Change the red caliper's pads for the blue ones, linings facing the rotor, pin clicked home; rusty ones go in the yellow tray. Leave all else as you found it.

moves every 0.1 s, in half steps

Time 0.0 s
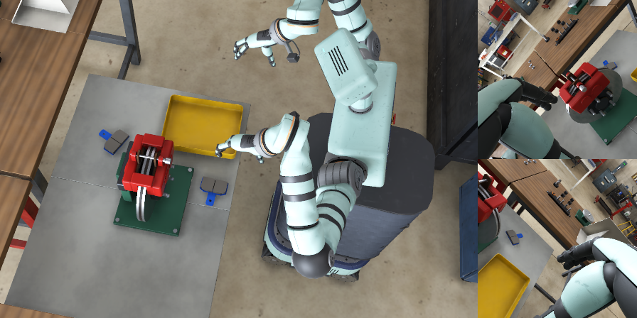C564 R533788462501600500403501524081t513490603i518589604m503590605e583758525 L522785388500600500597500476081t513510603i518411604m503410605e563785326

R502498501 L502496501
B499503505
B497510517
B494519534
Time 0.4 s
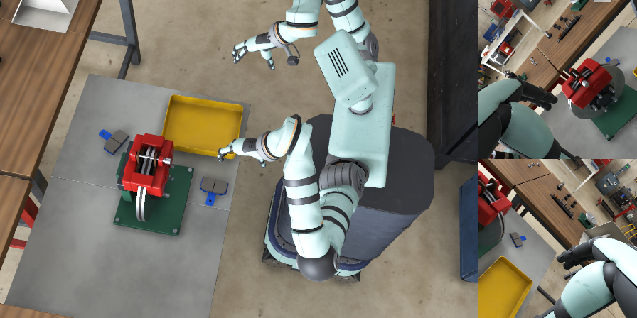C564 R532788457501600499402501520081t513490603i518589604m503590605e581758522 L524784383500600500598500480081t513510603i518411604m503410605e565785323

B491527548
B489533559
B487536565
B487536567
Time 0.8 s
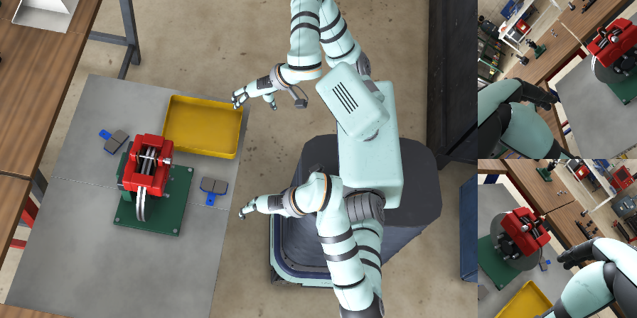C564 R532788420501600500400501502081t513490603i518589604m503590605e569758497 L538785346500600501600500498081t513510603i518411604m503410605e588786299

L506496506 B488534563
B490530554
B492523542
B495515527
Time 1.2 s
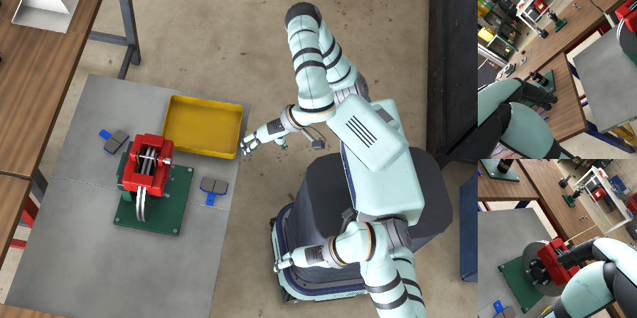C564 R537788395501600500401501488081t513490603i518589604m503590605e561758473 L553785323500600501599500512081t513510603i518411604m503410605e613785280

hold
R499498511
hold
hold
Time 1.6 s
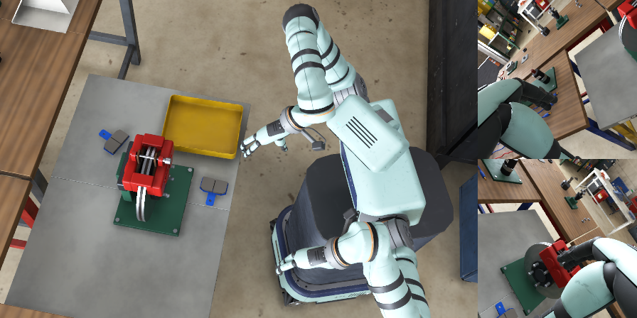C564 R537788394501600500401501486081t513490603i518589604m503590605e561758470 L555785322500600500599500514081t513510603i518411604m503410605e616785278

hold
hold
hold
hold
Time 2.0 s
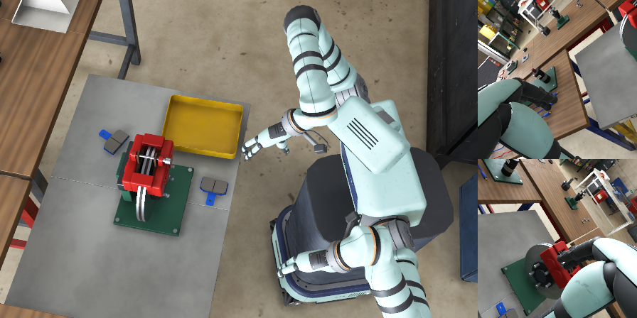C564 R538788392501600500401501486081t513490603i518589604m503590605e561758469 L555785320500600501599500514081t513510603i518411604m503410605e616786278

hold
Rm500499500
Ri498500500m500484499
Ri496500500m500463488
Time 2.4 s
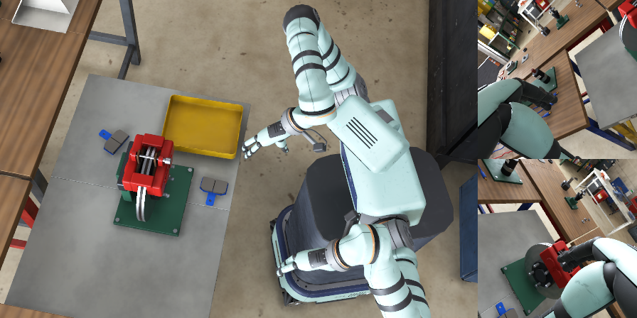C564 R538788392501600500401501486081t513490603i517589604m503580605e561758470 L555785320500600500599500514081t513510603i518411604m503410605e616785278

Ri496500500m501453468
Ri497500500m502464463
Rm501484473
Rm501496488
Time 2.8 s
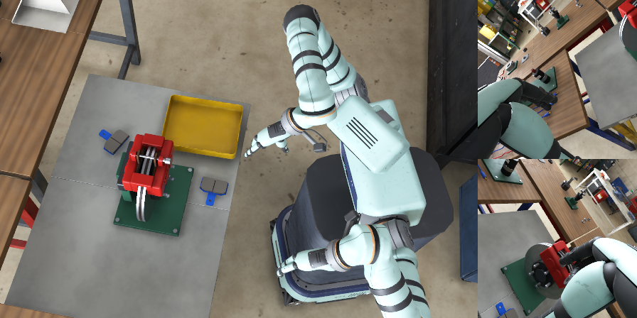C564 R538788392501600500401501486061t513490603i513589604m505537569e561758470 L555785321500600500599500514081t513510603i518411604m503410605e616785278

Rm500498494
Rm500500496
R501498502t500506501i500495501m500500497
R497500503t500511501i500489501
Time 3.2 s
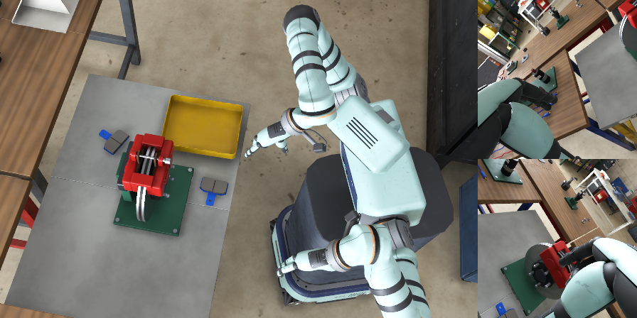C564 R538788392501600500401501486059t513491604i513587604m505537563e561758470 L555785320500600501599500514081t513510603i518411604m503410605e616785278

R497500505t500512501i500488501
Rt500512500i500487500
Rt500512500i500487500
Rt500512500i500488500
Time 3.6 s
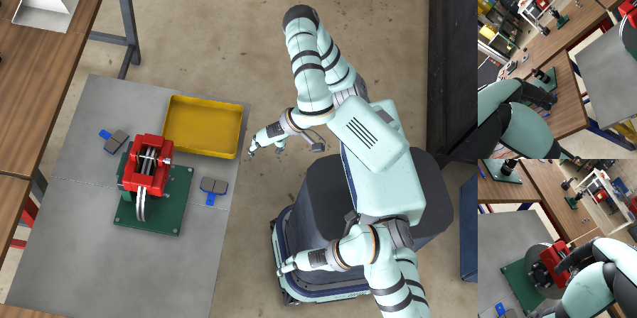C564 R537788393501600500401501486033t513508605i513569605m505537563e560758470 L555785321500600500599500514081t513510603i518411604m503410605e616785278

Rt500505500i500495500
Rt501514498i501488498m500500498
Rt499500500i500498500m500500499
R504494505t500503500i500497500
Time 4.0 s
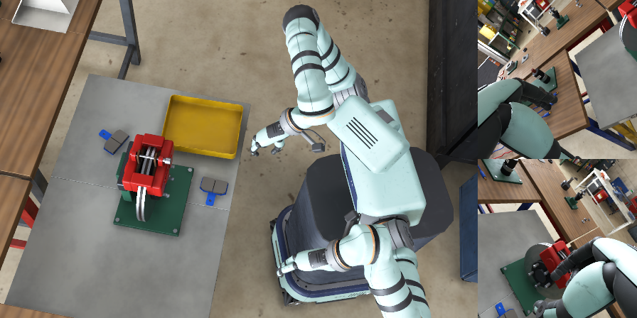C564 R537788393501600500401501486020t513516604i514560605m505537561e560758470 L555785320500600501599500514081t513510603i518411604m503410605e616785278

Rt500508499i500492499
Rt502527492i503474491m500500498
Rt500502500i500499500m500500501
Rt499493502i498510503
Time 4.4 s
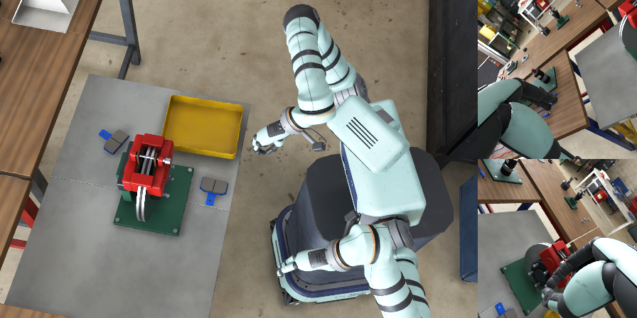C564 R537788393501600500401501486002t513528602i514549603m505537561e561758470 L555785320500600500599500514081t513510603i518411604m503410605e616785278

Ri498516504
R504500501498500499500
R507502496494500494500t500497500
R512508490490500486500e492506500
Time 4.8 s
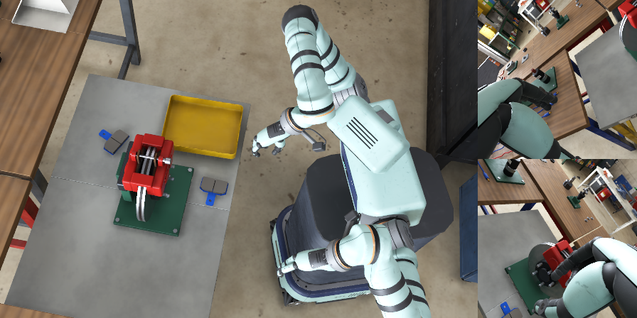C564 R538788392503600498401503486017t512519605i513560605m505537562e560759470 L555785320500600501599500514081t513510603i518411604m503410605e616785278

R518512484483502480500e492506500
R527514477479504473500e486510502
R534514473473506466500e482516501
R542512466468508457500e478518504
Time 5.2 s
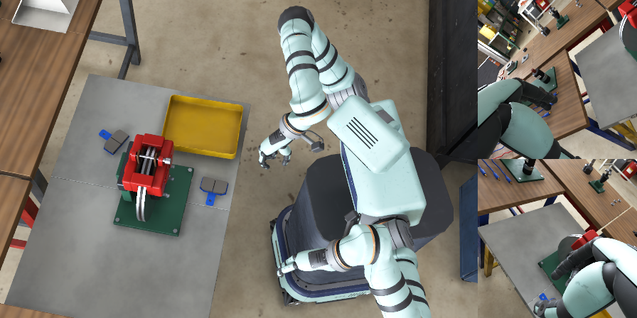C564 R544792386522596482403520487018t512518604i513561605m505537562e558761471 L555785320500600501599500514081t513510603i518411604m503410605e616785278

R549506462465512448500e476522505
R557496460462516438500e475524506
R560484457459522427500e471528509
R560468457460528416500e472528511
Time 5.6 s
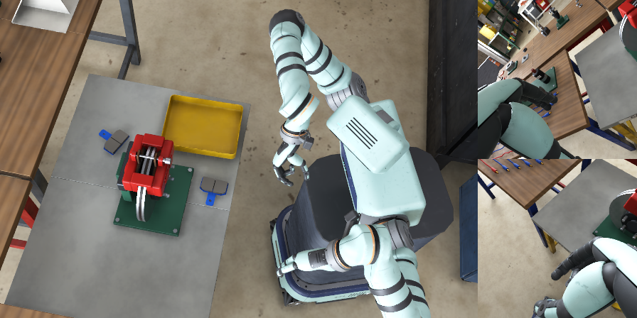C564 R557791376557568454420559488018t512518604i513561605m505537562e553765472 L555785320500600500599500514081t513510603i518411604m503410605e616786278

R555450460463534405500e470532511
R543432464465538391500e468538512
R526414469470540382500e469540514
R503402476478542371500e469542514
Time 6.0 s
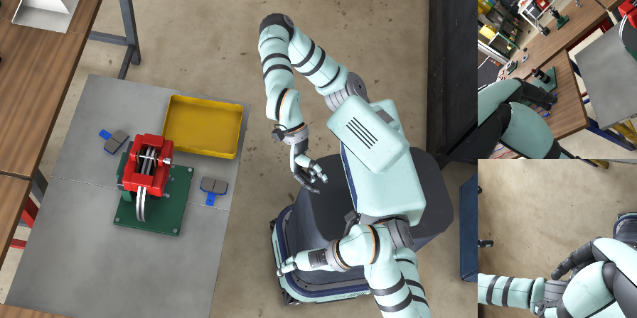C564 R566771365563490423493598482018t512518604i513561605m505537562e547772474 L555785320500600501599500514081t513510603i518411604m503410605e616786278

R476398484485542360500e469544514
R448404493492538350500e469548516
R421416501499534344500
R394434509502530341500
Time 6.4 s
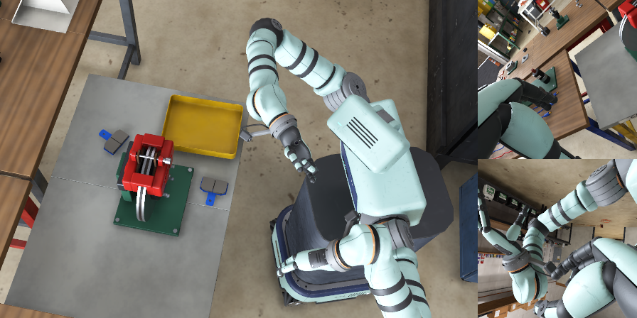C564 R550751363497450413581550469018t512518604i513561605m505537562e541780477 L555785320500600501599500514081t513510603i518411604m503410605e616785278

R371458516500528341500
R349486521498534350500
R333518528499544365500
R332548538503552386500e485540511
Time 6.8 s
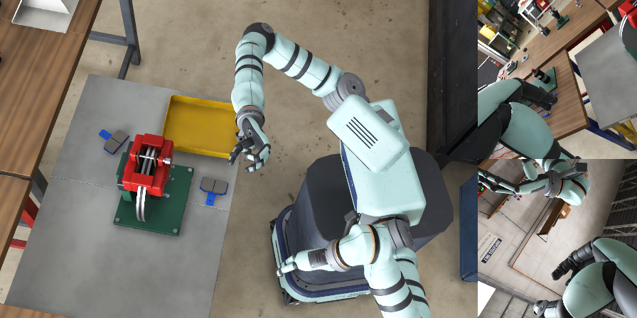C564 R514753367435490424571458444018t512518604i513561605m505537562e537789481 L555785321500600500599500514081t513510603i518411604m503410605e616785278

R346572551512556409500e488540514
R368588561522556428500e491532511
R391598569530552441500e492528509
R417602571536544447500e494522508
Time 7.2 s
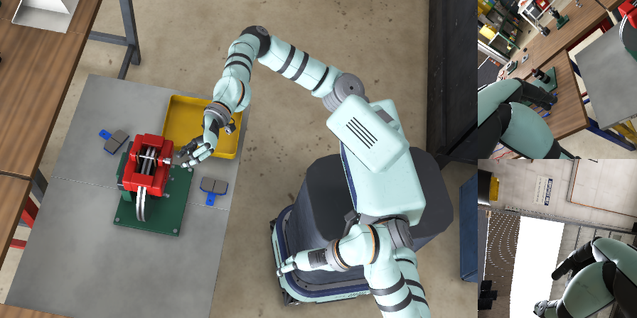C564 R486775381420541457517447417018t512518604i513561605m505537562e535796484 L555785321500600500599500514081t513510603i518411604m503410605e616785278

R443600574540536452500e495518506
R465594571539528457500e495518504
R480584567538520459500e494520502
R492576563535514464500e497514503
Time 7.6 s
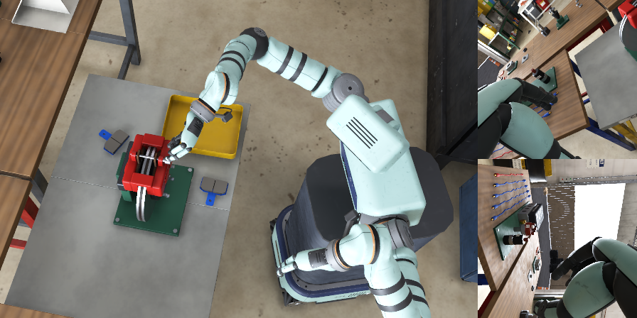C564 R479794395431571485489469406018t512518604i513561605m505537562e535801485 L555785321500600500599500514081t513510603i518411604m503410605e616786278

R500562556531510470500e499508504
R506550548528506475500e498508501
R508540541523502478500e495512497
R508528533518502484500e494510495
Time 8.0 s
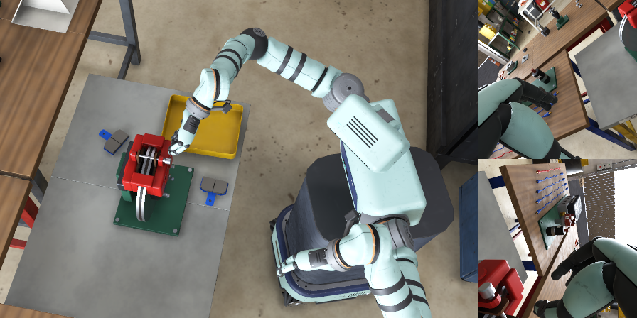C564 R480808407447585505481494402018t512518604i513561605m505537562e535803487 L555785321500600500599500514081t513510603i518411604m503410605e616785278

R507518523513500488500e497506497
R506508513508500493500e496504495 L502496501
R504502507e499500498
Re500502500
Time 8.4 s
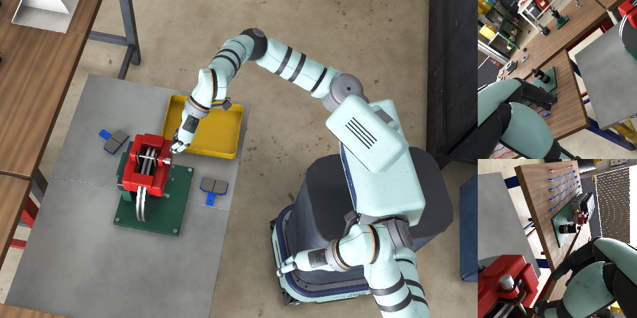C564 R481811410451586510481500402018t512518604i513561605m505537562e534804487 L555785321500600500599500514081t513510603i518411604m503410605e616786278

R502494501500500500500
hold
R502498501
R500508500
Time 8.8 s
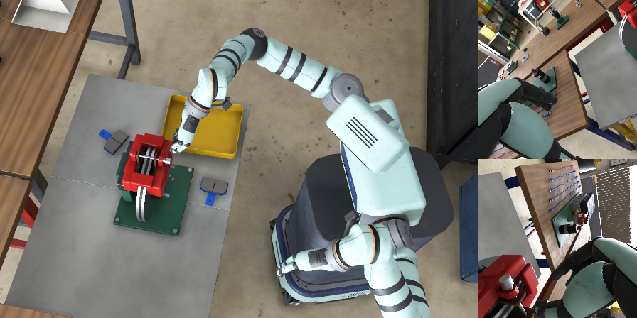C564 R481811410451587510481500402018t512518604i513561605m505537562e534803487 L555785320500600500599500514081t513510603i518411604m503410605e616785278

R495520497
R492534494
R489544493
R489546491
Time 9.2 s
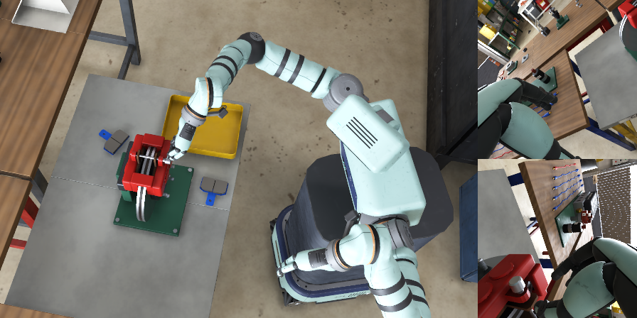C564 R478820408451587510481500402018t512518604i513561605m505537562e533808487 L555785321500600500599500514081t513510603i518411604m503410605e616785278

R489546491
R492538494
R495530497
R498526501
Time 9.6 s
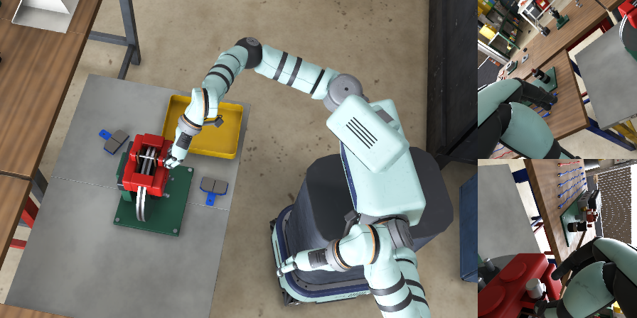C564 R476828407451587510481500402018t512518604i513561605m505537562e532813486 L555785321500600500599500514081t513510603i518411604m503410605e616785278

R499522502t500502500
R499516502t500505500i499496500
R501508502t500505500
R502502501t500505500i500496500
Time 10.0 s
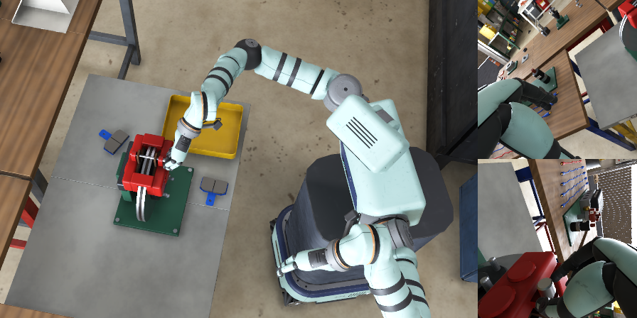C564 R476832407451587510481500402013t513522604i512558605m505537562e532815487 L555785321500600500599500514081t513510603i518411604m503410605e616785278

Rt500504500i500496500
Rt500503500i500496500
Rt500503500i500496500
Rt500499500i500496500
